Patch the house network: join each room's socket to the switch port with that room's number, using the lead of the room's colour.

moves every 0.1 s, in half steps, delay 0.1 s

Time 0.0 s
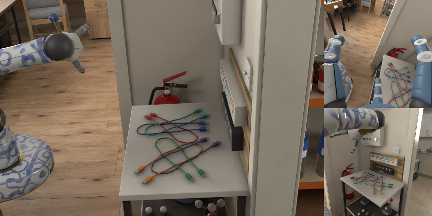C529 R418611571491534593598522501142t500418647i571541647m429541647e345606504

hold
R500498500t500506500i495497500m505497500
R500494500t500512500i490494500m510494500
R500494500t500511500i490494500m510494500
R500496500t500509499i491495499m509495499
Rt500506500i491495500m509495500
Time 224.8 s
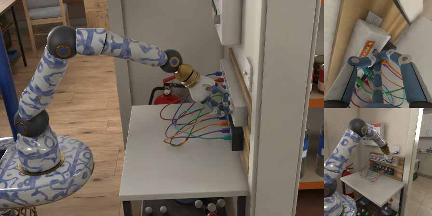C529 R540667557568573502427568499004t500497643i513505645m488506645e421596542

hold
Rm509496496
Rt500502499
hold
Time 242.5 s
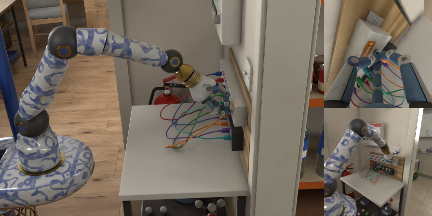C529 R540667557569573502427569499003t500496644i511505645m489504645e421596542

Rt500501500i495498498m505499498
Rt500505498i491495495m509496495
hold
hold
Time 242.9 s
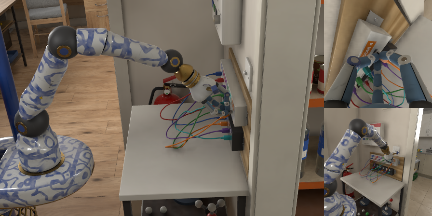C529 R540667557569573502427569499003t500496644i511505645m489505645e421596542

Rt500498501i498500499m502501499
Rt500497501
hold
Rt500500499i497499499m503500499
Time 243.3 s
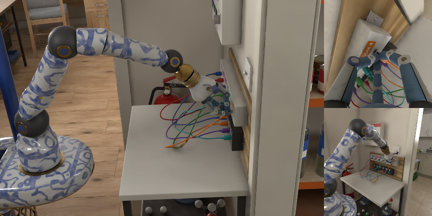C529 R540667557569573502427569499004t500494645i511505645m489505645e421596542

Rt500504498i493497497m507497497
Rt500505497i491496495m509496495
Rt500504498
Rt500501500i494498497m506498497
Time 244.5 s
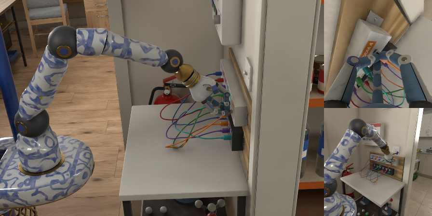C529 R540667557569573502427569499002t500496644i511505645m488504645e421596542

hold
Rt500498501m502501499
Rt500501499i496499498m504499498
Rt500504498i492497496m508497496
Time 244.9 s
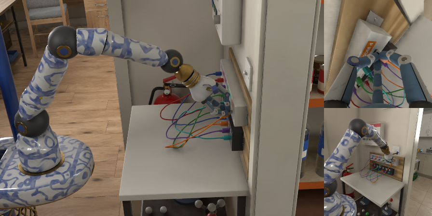C529 R540667557569573502427569499004t500494645i511505645m489505646e421596542

Rt500505497i491496495m509496495
Rm509497495
Rt500500499i496499498m505500498
Rt500497501i498500499m502501499
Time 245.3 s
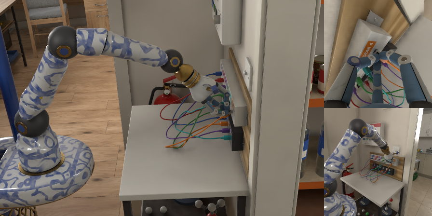C529 R540667557569573502427569499002t500496644i511505645m489504645e421596542

hold
Rt500501500i496499498m504500498
Rt500504498i492497496m508497496
Rt500505498i491496496m509497496
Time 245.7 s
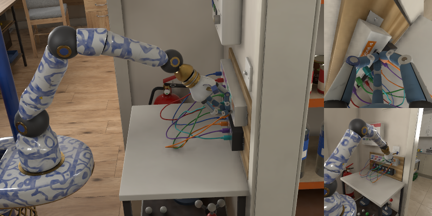C529 R540667557569573502427569499004t500494644i511505645m489505645e421596542

hold
Rt500500501i496499498m505500498
Rt500497501i498501499m502501499
Rt500498501
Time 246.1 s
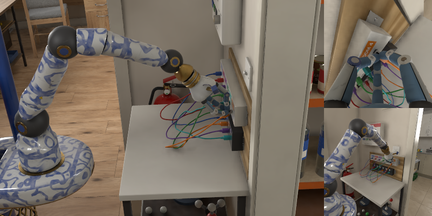C529 R540667557569573502427569499003t500496644i511505645m489504645e421596542

Ri498500499
Rt500503498i494497497m506498497
Rt500505497i491495495m509496495
hold
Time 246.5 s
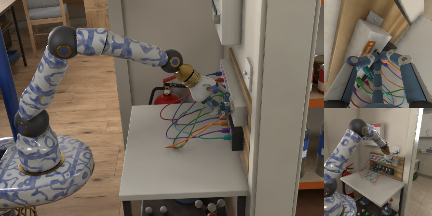C529 R540667557569573502427569499003t500495644i511505645m489505645e421596542

Rm509497496
Rt500498501i498501499m502501500
hold
hold
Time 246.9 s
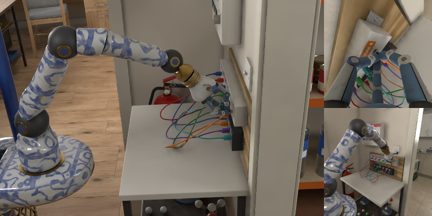C529 R540667557569573502427569499003t500495644i511505645m488505645e421596542

Rt500501500i496499498m504499498
Rt500504498i493496496m508497496
Rt500505497i492495495m509497495
Rt500504498i492496496
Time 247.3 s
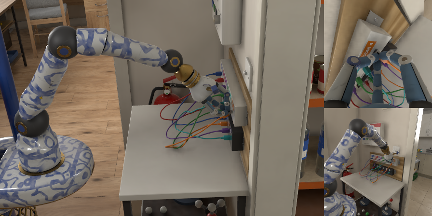C529 R540667557569573502427569499003t500495644i511506645m489505645e421596542

Rt500500501i496499498m505500498
Rt500497502i498501500m502501500
Rt500498501
hold
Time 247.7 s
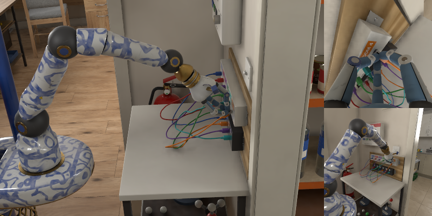C529 R540667557569573502427569499004t500495645i511506645m489505645e421596542

Rt500503498i494497497m506498497
Rt500505497i491495495m509496495
hold
hold
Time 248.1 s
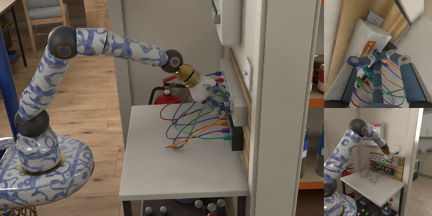C529 R540667557569573502427569499003t500496644i511505645m489504645e421596542

Rt500498501i499500499m502501499
hold
Rt500498501
Rt500501499i495498498m505499498
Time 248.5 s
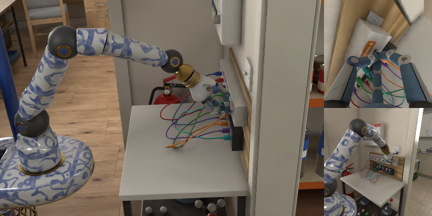C529 R540667557569573502427569499004t500495645i511505645m489505645e421596542

Rt500505498i491496496m509497496
hold
Rt500504498
Rt500498501i497500499m503500499
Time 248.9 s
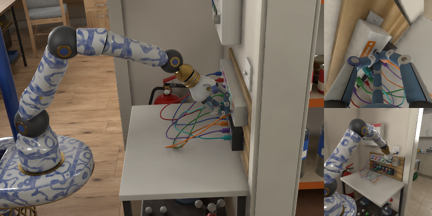C529 R540667557569573502427569499002t500497644i511505645m489505645e421596542

Rt500497501i498501499m502501499
hold
R496498499t500497501i499501500m501501500
R490494500t500492501i503502500m497503500
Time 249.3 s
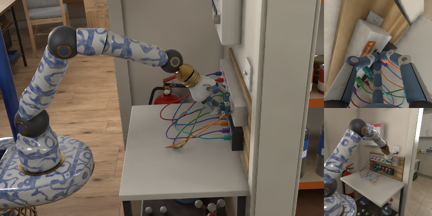C529 R540667557569573502427569499005t500494645i511506645m489505645e421596542

R486496500501502492500t500487501i507504501m494505501
R488506502499508480500t500488501i507504501m493505501
R490510502498510474500m495503501
R492508503499506480500
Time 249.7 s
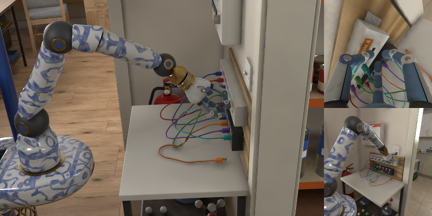C529 R538668557577564498436577502024t500480647i517510646m482510646e416592551

R494504501500504486500
R496510501500504490500t500499500
R496502503498504490500
R498494498498504488500e495510584
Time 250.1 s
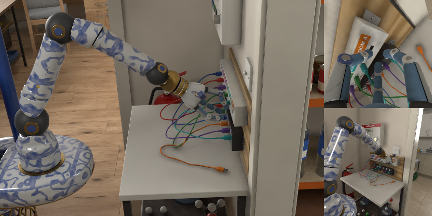C529 R536669558582557497443582504026t500479647i518510646m482511646e415592568

R498494498498504488500
R496502501497506484500
R494510499498510474500e507554631
R492506501495512466500e508578651
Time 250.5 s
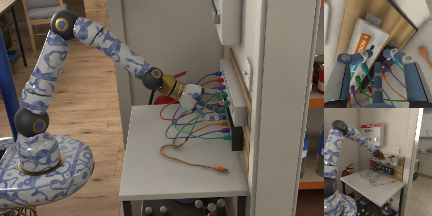C529 R536669558587548494452588505026t500478647i518510646m482511646e415595580

R492500503493512467500e505588635
R494502499496508476500e505576596
R498502500498504488500
hold
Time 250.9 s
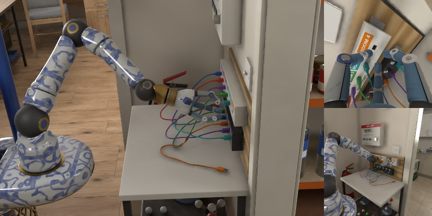C529 R534669558595530487471595504026t500478647i518511646m482511646e416611607

hold
hold
R473500496500502502500e484502515
R448500492501502506500e466502528
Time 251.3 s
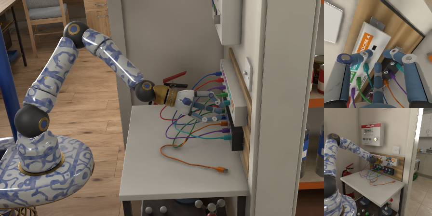C529 R534669558595529486471596504026t500478647i518511646m482511646e416612609

R440524481503510518500e469500519
R449556470505518534500e483482493
R468576467509522541500e504458451
R489582469511524543500e528444412
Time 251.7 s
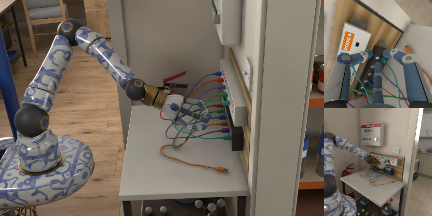C529 R522678553586546479456589511026t500478647i518511646m482511646e410611612

R505578479513522541500e541446390
R510572488512520537500
R515564494511516531500
R521560495512512522500
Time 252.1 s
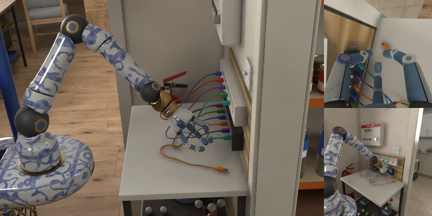C529 R522696549566570472436572527026t500478647i518511646m482511646e419602592

R522556497509506517500
R518548497
R512532498
R504514501
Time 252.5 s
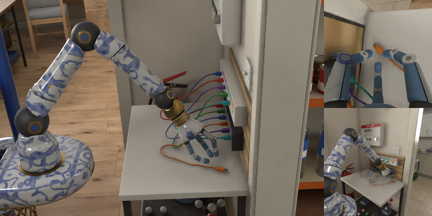C529 R527708548558577472431564533026t500478647i518511646m482511646e431605577

hold
hold
R508510499
R516520497500502500500
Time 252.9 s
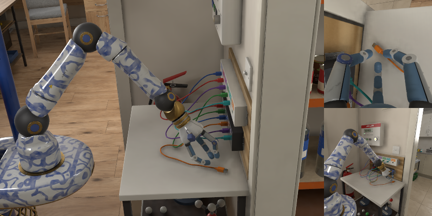C529 R528709548558577472431564533026t500478647i518511646m482511646e433606578

R519526495
R519526493
R517524493
R515520494500500498500
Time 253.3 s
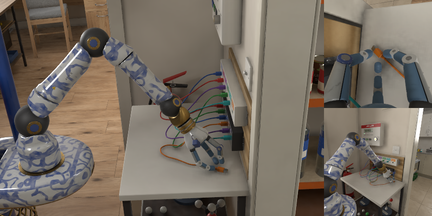C529 R531714546557577472431564534026t500478647i518511646m482511646e437610578

R511514494
R508510497
R504506497
hold
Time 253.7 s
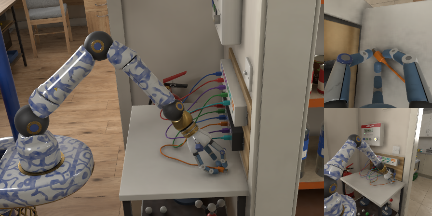C529 R533716546558576472431565534025t500478647i518509646m482509646e439613579

Ri501502501m499502501
Rt500503500i499501501m501501501
Rt500505500i497499501m503499501
Rt500505500
Rt500505500i496499501m504499501
Rt500505500i496499500m504499500
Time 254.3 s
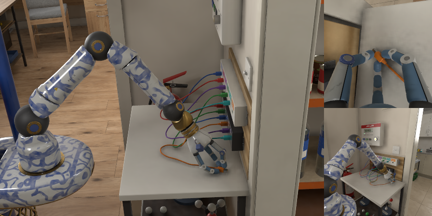C529 R534717545558576472431565534018t500483647i515508646m484508646e440613579

Rt500505500i495499500m505499500
Rt500505500i500501500m501501500
Rt500505500
Rt500505500
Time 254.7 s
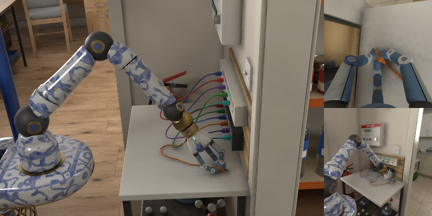C529 R534717545558576472431565534011t500489647i514506647m486506647e440613579

Rt500502498i495499498m505499498
Rt500504497i490496496m510496496
hold
Rt500505498i490496496m510496496
R500502500t500506497i489496495m511496495
R498500500i488496494m512496494
R494492499t500507496m513495493
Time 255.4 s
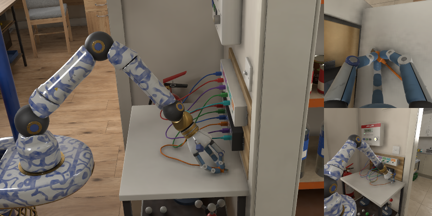C529 R534717545558576472431565534008t500492646i513505646m487505647e440613579

R490482500
R488468500t500503498i487495493
R488460500t500502499m514495493
R492474499m514496493
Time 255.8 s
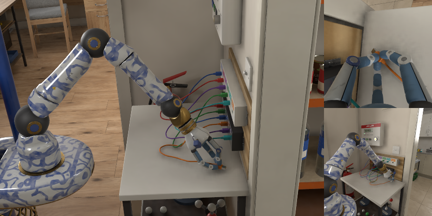C529 R531712546558576472431565534006t500494644i513505646m487505647e437610578

Ri486496493
hold
Ri486497493
R498494500m514497493
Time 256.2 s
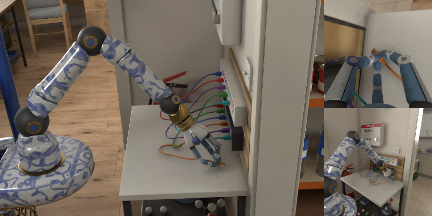C529 R531710545558576472431564534006t500494644i512505646m488505646e435607576

R490476502500498500500
R478454503500492500500
R471426509500484498500i486497493
R472404513499474496500t500501500m514497493
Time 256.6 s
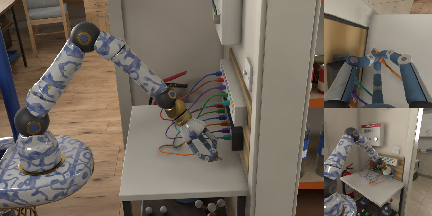C529 R528702546559576474430565531006t500494644i512505646m488505646e431603574

R477396520499468494500
R481394523499466494500
R488394528497466494500i486498493
R499398529499468494500
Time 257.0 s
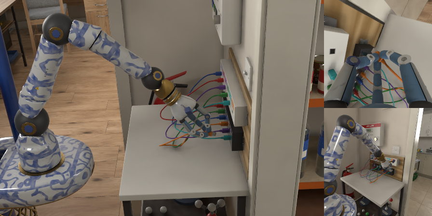C529 R523680551567573488428568513006t500494645i512505646m488505647e414591559

R521426527501474496500m515498493
R540460520502484498500e518510461
R544490511t500500501e533516466
R535504503i485497493e533516478
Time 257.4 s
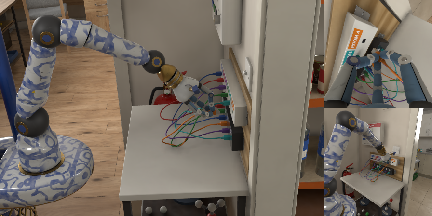C529 R530666557570571498429570501006t500494645i513506646m488506647e411590548

R518506501500498498500
hold
R500500500
Rt500499500
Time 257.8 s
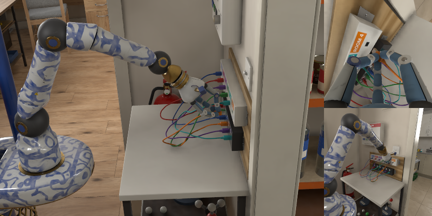C529 R532667557570571499429570501006t500494645i513506646m488506647e414591547

R502500500m515497492
R510498500500498500500
R520496501502496502500
R522498500502496502500
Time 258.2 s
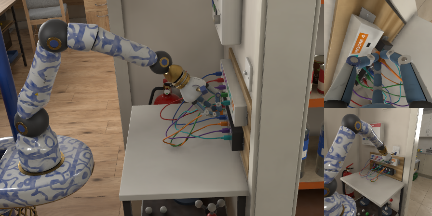C529 R534667557570571500429570500006t500494645i513506646m488506646e415592546

R516498499
hold
hold
hold
R504500499498502500500
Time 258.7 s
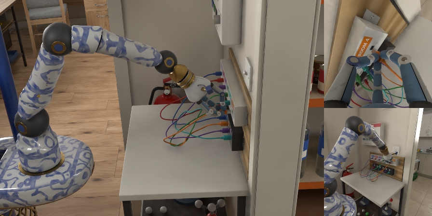C529 R537667557570571501429570500006t500494645i513506646m488506646e418594544

R506500499
R508500501
R508498499
R510500500
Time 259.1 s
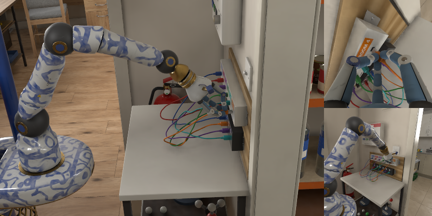C529 R538667557570571500429570500006t500494645i513506646m488506646e419594544

R510500500
hold
hold
hold
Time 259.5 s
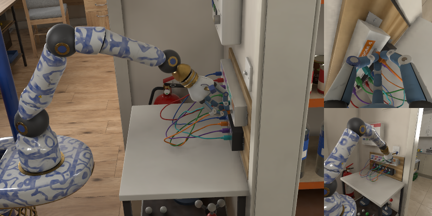C529 R539667557570572500428570500006t500494645i512507646m488506646e420595544

R506500499t500501500i483496491m518496491
R508500499i482495490m519495490
R508502501m518496490
R506500501
R506500499
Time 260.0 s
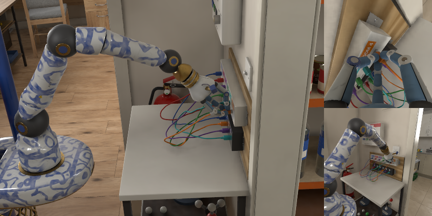C529 R540667557570572500428570500006t500495645i512507646m488507646e421595544

hold
hold
R504502499i486496493m514496493
R502502500i495499498m505499498
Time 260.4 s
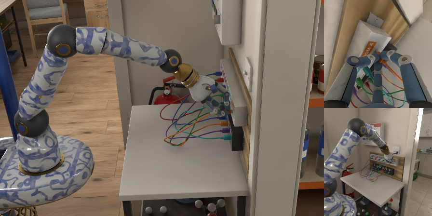C529 R540666557570572500428570500006t500495645i512507646m488507646e421595544

Rt500499500i501500500m499500500
R502502500t500498500i501501500m499501500
R494506499498502490500t500497500i501501500m499501500
R486508498497502482500t500497500i501501499m499501499
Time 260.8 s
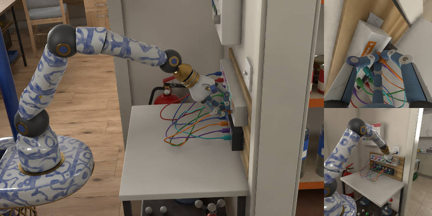C529 R540667557570571500429570500009t500494645i514508647m486508647e421595544

R482506501499500480500t500492501i504503500m496503500
R486510498499500484500t500488501i505503500m495504500
R488506500500500486500t500487501i503502500m496502500
Rt500494501m499500500
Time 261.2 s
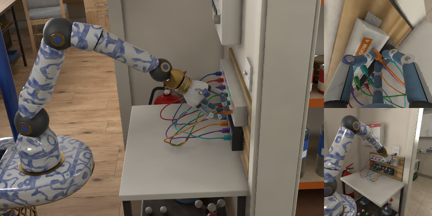C529 R537668557579562499438579499020t500485646i517510646m483510646e416592553

Rt500499500i499499500m501499500
Rt500502500
R500500498t500503500i498499500m502499500
Rt500504500i496498500m504498500
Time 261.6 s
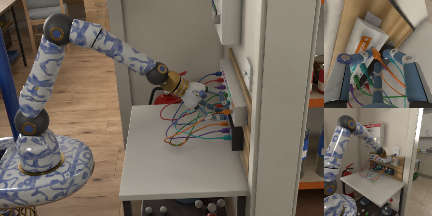C529 R537668557581559499441581499025t500479646i518510646m482510646e415591559

Rt500504500m504498500
Rt500504500i496498500m504498500
Rt500504500i496498500m504498500
Rt500504500i496498500m504498500
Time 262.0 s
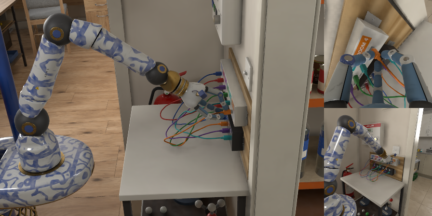C529 R536668557581559499441581499016t500484646i514508646m486508647e415591559

Rt500504500i496498500m504498500
Rt500501500i500499500m501500500
R502500500t500504497i494496496m507496496
R508498499t500506497i493496496m508495496
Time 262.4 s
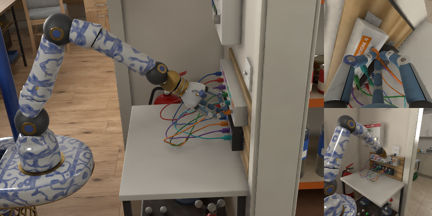C529 R536668557581559499441581499009t500487647i511506646m489507647e415591559

R512496500i493496497m508495496
R516494499t500506498i492495496m509494495
R520494499t500506497i491494495m510493494
R522496498t500503499i494495497m507494496
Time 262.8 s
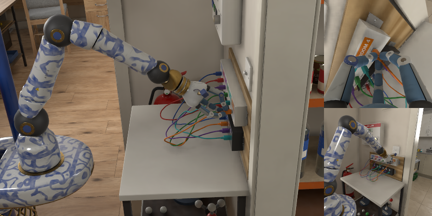C529 R538667557581559498441581499006t500491645i509507646m490508646e416592557

R522498498
hold
hold
hold
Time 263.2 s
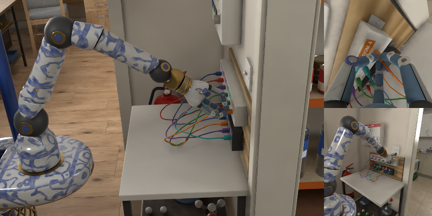C529 R539667557580559498441580499007t500493644i509509646m490510646e417592555

R508500501
R500502500
R500500500t500497501i498496498m503495498
Rt500491501i504500499m497500499
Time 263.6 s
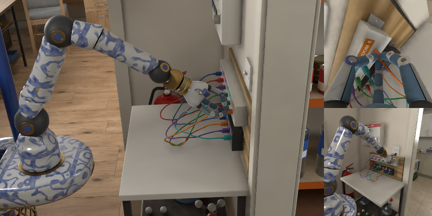C529 R538667557581559499441581499006t500491645i510507646m490508646e416592556

Rt500488501i508503500m492503500
Rt500490501i509504501m492503500
Rm493502501
R496498499m497501501
